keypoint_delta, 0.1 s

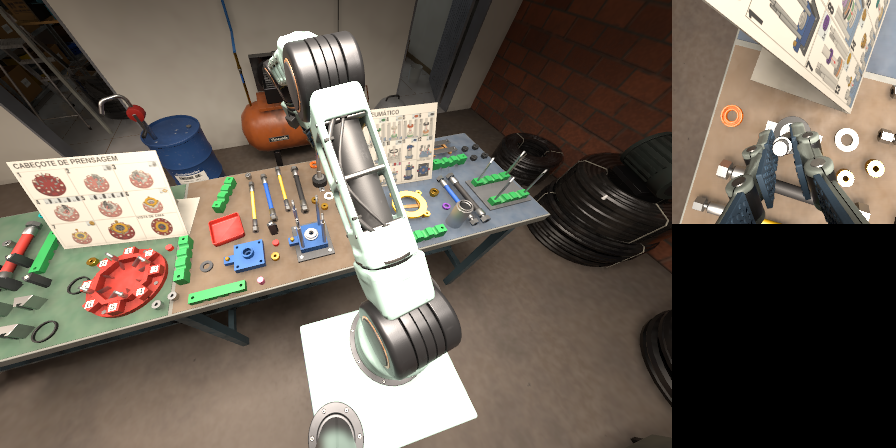R -73 503 714, 24 94 24, 72 0 -69, 15. Base. Camera 702, 0 82 58, 100 0 0

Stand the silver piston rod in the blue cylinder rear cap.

R500489500505500496495500504
